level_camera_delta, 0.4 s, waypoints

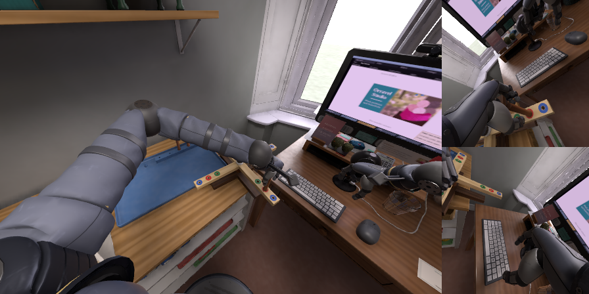R 451 456 288, 0 100 0, 0 0 100, 42, tips 15 8 124, 15 86 125, 7 44 74, -10 40 66, -22 39 59. L 186 478 331, -1 100 -1, -76 -1 -65, 32, tips 15 -23 125, 24 -70 126, 6 -70 126, -10 -41 65, -21 -39 59. Base. Head 17 43. Camera 639, 0 68 73, 100 0 0

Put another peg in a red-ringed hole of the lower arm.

R500500500500500500499t500500500i500500500m500500500r500500500l500500500 L496449504t500500500i500500500m500500500r500500500l500500500 B500500500 E500500
